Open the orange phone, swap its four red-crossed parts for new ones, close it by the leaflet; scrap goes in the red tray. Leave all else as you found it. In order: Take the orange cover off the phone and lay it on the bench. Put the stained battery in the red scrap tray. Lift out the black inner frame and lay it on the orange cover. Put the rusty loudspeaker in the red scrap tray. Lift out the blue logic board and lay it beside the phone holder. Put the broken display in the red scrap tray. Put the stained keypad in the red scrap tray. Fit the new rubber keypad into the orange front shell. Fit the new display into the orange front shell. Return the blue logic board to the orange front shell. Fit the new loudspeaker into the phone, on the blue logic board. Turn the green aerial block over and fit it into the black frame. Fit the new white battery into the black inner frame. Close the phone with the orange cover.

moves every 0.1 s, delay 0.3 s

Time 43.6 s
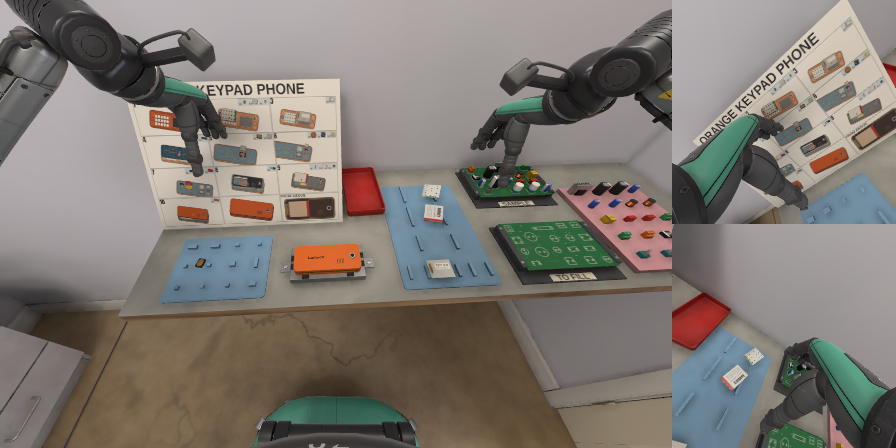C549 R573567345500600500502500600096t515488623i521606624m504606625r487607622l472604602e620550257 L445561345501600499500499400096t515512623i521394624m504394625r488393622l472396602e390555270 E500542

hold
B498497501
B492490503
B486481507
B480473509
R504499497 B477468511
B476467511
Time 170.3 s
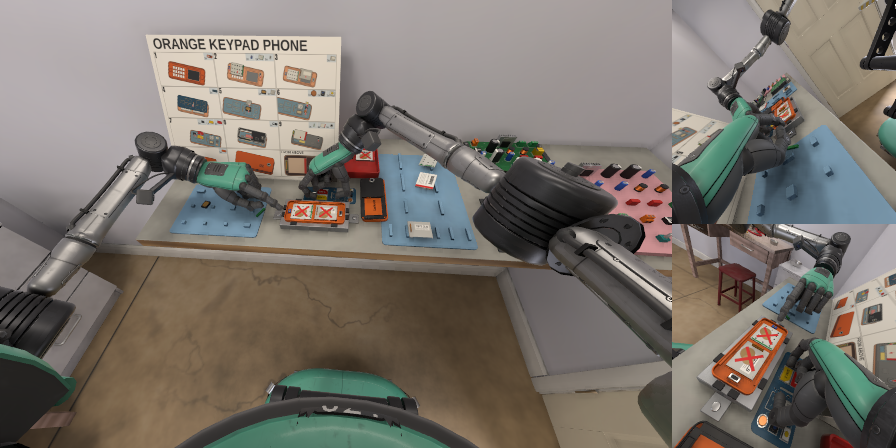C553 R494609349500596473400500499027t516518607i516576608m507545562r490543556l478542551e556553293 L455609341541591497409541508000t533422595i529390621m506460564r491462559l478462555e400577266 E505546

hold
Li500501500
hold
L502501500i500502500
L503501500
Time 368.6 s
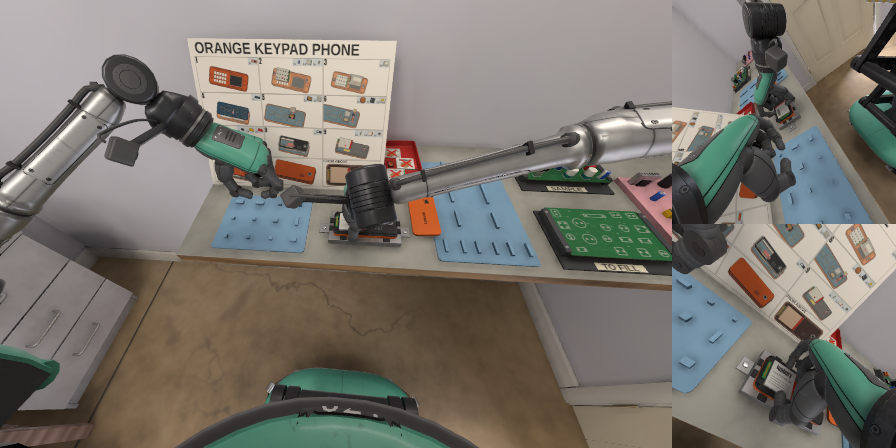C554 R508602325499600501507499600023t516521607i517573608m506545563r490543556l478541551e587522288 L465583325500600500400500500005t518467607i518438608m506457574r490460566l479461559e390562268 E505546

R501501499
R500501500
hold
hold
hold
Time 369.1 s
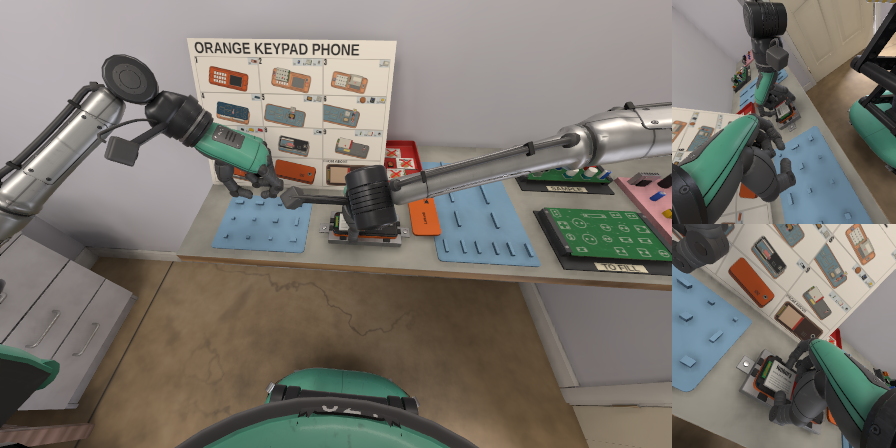C554 R508602324499600501507499600023t516521607i517573608m506545563r490543556l478541551e586522289 L465583325500600500400500500005t518467607i518438608m506457574r490460566l479461559e390562268 E505546

Rt500503500i500496499
Rt501500500i500499500
Rt500499500i500501500
Rt500498500i500502500
R500501500t498497500i500503500
Rt500498500
Rt500499500i500502500m500500501
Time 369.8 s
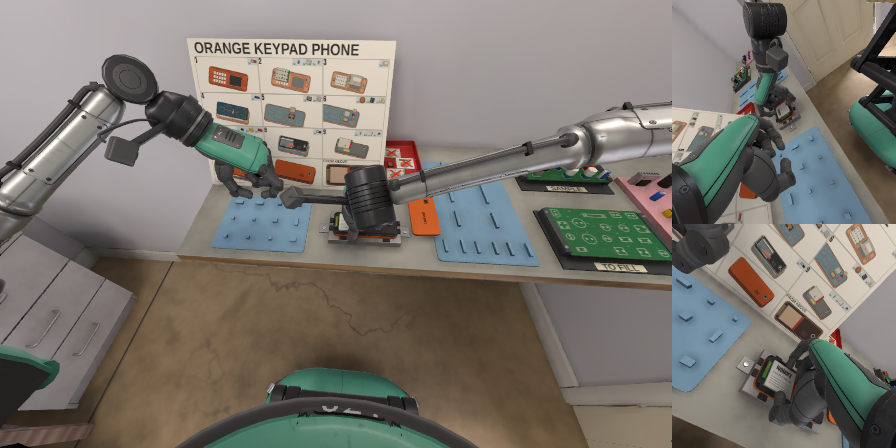C554 R508602324499600501507500600026t516519607i517574608m506545563r490543556l478541551e586522289 L464583325500600500400500500005t518467607i518438608m506457574r490460566l479461559e390562268 E505546

hold
R500498500
R501496500
R502491500500497500500m500499503r500499502l500499501
R505485501499494500500m500498506r500498506l501498505
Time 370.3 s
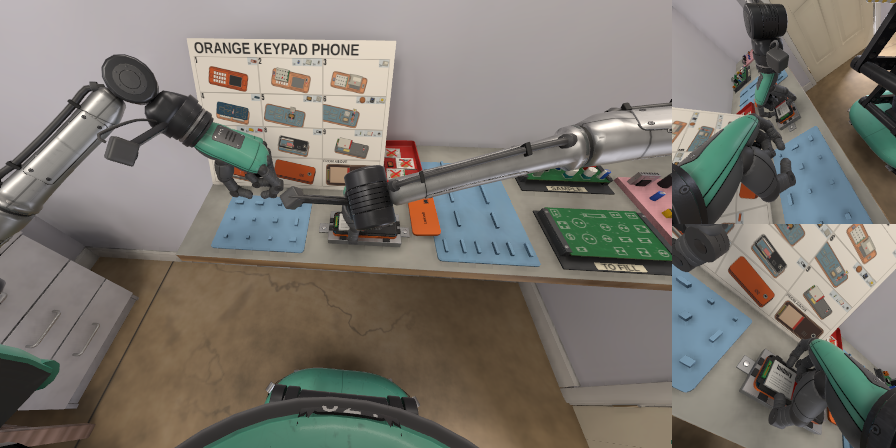C554 R508602324499600501507500600028t516518607i517576608m506545564r490543556l478541551e586522289 L465583325500600500400500500005t518467607i518438608m506457574r490460566l479461559e390562268 E505546

R508483502499490500500t499495504i498505504m500498507r500499504l500499504
R511487503499487500500t499493507i498508508m500500506r500497504l501499506
R514492505499484500500m500500504r500498504e521493485
R515497505499482500500m500500503l501499504e524494483
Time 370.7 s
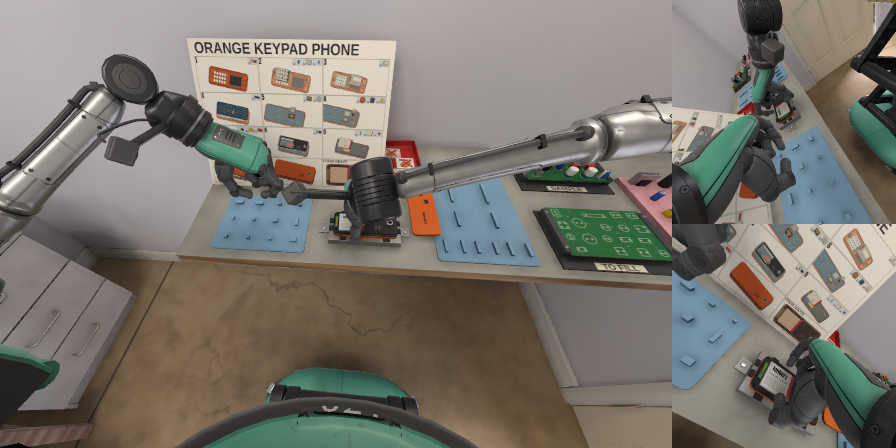C554 R510597325499600500498500600029t516517608i516577609m506543569r490541560l478540554e591520286 L465583325500600500400500500005t518467607i518438608m506457574r490460566l479461559e390562268 E505546

R516499505499482500500t500498502l500500502e523498483
R517500504499482500500t500499501r500500502e521498483
R517499505499482500500
R516499505499482500500r500501501
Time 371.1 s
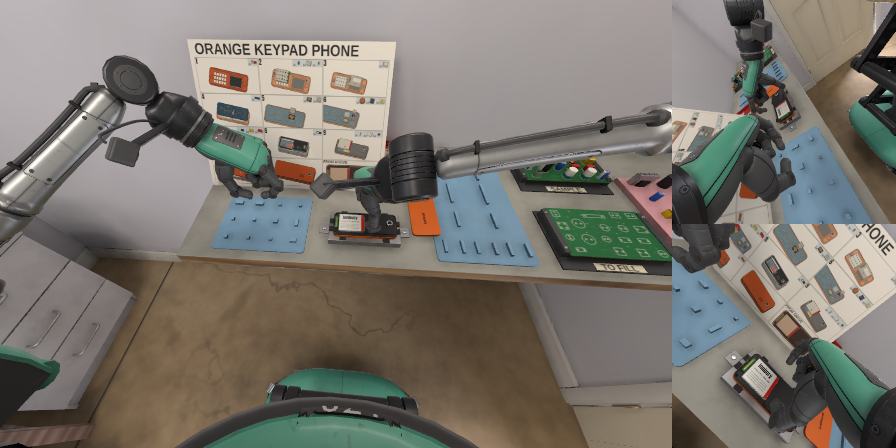C554 R515595327500600499476501597038t515511614i515584616m506543574r490539564l479539559e600518279 L464583325500600500400500500005t518467607i518438608m506457574r490460566l479461559e390562268 E505546

R516499505499482500500r500501501
R517499505499482500500
R517500505499482500500
R516499505499482499500
